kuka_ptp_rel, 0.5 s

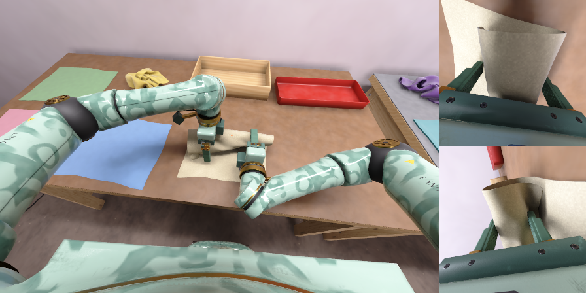R joints 72 23 -113 121 32 -141 72, 474 -85 53, 97 -8 -24, -24 1 -97, 53. L joints 80 20 -83 96 112 -114 18, 466 56 22, -7 1 -100, 100 -6 -7, 103. Torso joints 259. Base. Camera 169 4 480, 54 3 -84, 6 -100 0

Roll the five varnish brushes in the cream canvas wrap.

R: GRIP(50.0)
L: PTP_REL {A1 -0.19, A2 -0.19, A3 0.10, A4 -0.81, A5 -0.23, A6 0.10, A7 -0.72}
L: GRIP(96.8)
